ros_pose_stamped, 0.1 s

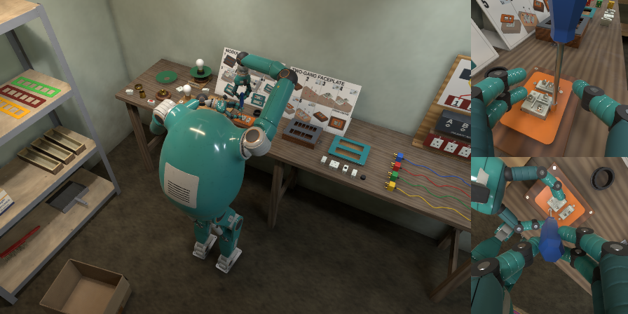R 449 59 1042, 1 3 -100, 77 -63 -1, 12, tips 0 -15 145, 12 17 146, -12 12 146. L 456 72 914, 38 -87 -33, -92 -39 -1, 50, tips 0 34 145, 12 -33 147, -12 -33 147. Base. Camera -874 -666 2171, 59 34 -73, 50 -87 0
right_pose: {position: {x: 0.4493, y: 0.0591, z: 1.0424}, orientation: {x: -0.904, y: -0.428, z: -0.012, w: 0.011}}
right_gripper: {position: 0.0123}
right_thumb: {thumb_x: 0.0000, thumb_y: -0.0150, thumb_z: 0.1447}
right_index: {index_x: 0.0115, index_y: 0.0167, index_z: 0.1463}
right_middle: {middle_x: -0.0115, middle_y: 0.0120, middle_z: 0.1462}
left_pose: {position: {x: 0.4560, y: 0.0722, z: 0.9136}, orientation: {x: 0.678, y: -0.451, z: 0.487, w: 0.316}}
left_gripper: {position: 0.0496}
left_thumb: {thumb_x: 0.0000, thumb_y: 0.0339, thumb_z: 0.1454}
left_index: {index_x: 0.0115, index_y: -0.0330, index_z: 0.1465}
left_middle: {middle_x: -0.0115, middle_y: -0.0326, middle_z: 0.1465}
base: {forward: 0.0000, left: 0.0000, turn_left: 0.000}

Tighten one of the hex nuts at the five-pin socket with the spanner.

right_pose: {position: {x: 0.4497, y: 0.0604, z: 1.0414}, orientation: {x: -0.978, y: -0.209, z: -0.011, w: 0.011}}
right_gripper: {position: 0.0000}
right_thumb: {thumb_x: 0.0000, thumb_y: 0.0019, thumb_z: 0.1367}
right_index: {index_x: 0.0115, index_y: 0.0000, index_z: 0.1394}
right_middle: {middle_x: -0.0115, middle_y: -0.0012, middle_z: 0.1403}
left_pose: {position: {x: 0.4565, y: 0.0722, z: 0.9141}, orientation: {x: 0.678, y: -0.451, z: 0.487, w: 0.316}}
left_gripper: {position: 0.0505}
left_thumb: {thumb_x: 0.0000, thumb_y: 0.0345, thumb_z: 0.1453}
left_index: {index_x: 0.0115, index_y: -0.0334, index_z: 0.1464}
left_middle: {middle_x: -0.0115, middle_y: -0.0330, middle_z: 0.1465}
base: {forward: -0.0001, left: -0.0002, turn_left: 0.000}
